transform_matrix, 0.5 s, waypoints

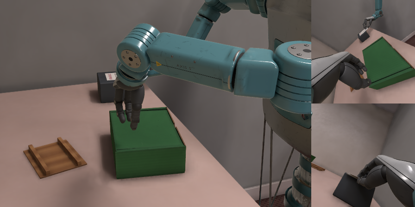R 462 -461 79, 79 39 -47, 52 -3 85, 0, tips 16 41 124, 22 52 126, 4 58 125. L 585 56 148, 0 -1 -100, -16 99 -1, 25, tips 15 -27 125, 21 -67 126, 4 -67 125. Base. Camera 733 835 525, -24 -89 -39, -97 26 0
right matrix: -0.317 0.524 0.791 0.462 0.922 -0.026 0.387 -0.461 0.224 0.851 -0.475 0.079; gripper: 0.000; thumb: 0.016 0.041 0.124; index: 0.022 0.052 0.126; middle: 0.004 0.058 0.125
left matrix: -0.986 -0.165 0.000 0.585 -0.165 0.986 -0.006 0.056 0.001 -0.006 -1.000 0.148; gripper: 0.025; thumb: 0.015 -0.027 0.125; index: 0.021 -0.067 0.126; middle: 0.004 -0.067 0.125
base: 0.000 0.000 0.000

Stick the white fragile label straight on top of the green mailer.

right matrix: -0.316 0.529 0.788 0.452 0.922 -0.025 0.386 -0.460 0.224 0.849 -0.480 0.096; gripper: 0.001; thumb: 0.016 0.054 0.119; index: 0.020 0.041 0.121; middle: 0.004 0.053 0.123
left matrix: -0.986 -0.165 -0.001 0.585 -0.165 0.986 -0.006 0.056 0.002 -0.006 -1.000 0.148; gripper: 0.026
